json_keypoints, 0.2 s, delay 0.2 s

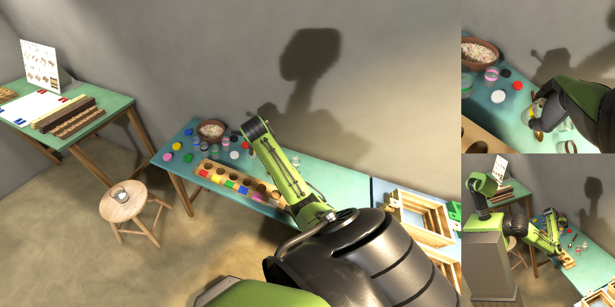R 510 -378 149, 0 0 -100, 61 -79 0, 32, tips 15 21 125, 24 68 125, 6 69 125, -10 43 56. Base. Head -30 49. Camera 117 -40 702, 57 -33 -75, -50 -87 0
{"arm": {"points": [510.0, -377.7, 268.5, 493.5, -357.1, 148.6, 525.6, -398.5, 148.5], "thumb": [15.2, 21.1, 124.5], "index": [24.4, 67.9, 125.2], "middle": [6.2, 69.0, 125.4], "ring": [-10.1, 42.5, 56.1]}, "base": [0.0, 0.0, 0.000], "head": [-0.525, 0.855]}

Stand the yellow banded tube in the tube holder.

{"arm": {"points": [538.8, -285.9, 265.2, 522.1, -277.2, 145.3, 555.0, -295.0, 145.2], "thumb": [17.1, 40.1, 120.4], "index": [23.0, 58.5, 122.6], "middle": [5.9, 59.9, 122.3], "ring": [-10.0, 42.6, 56.0]}, "head": [-0.523, 0.855]}
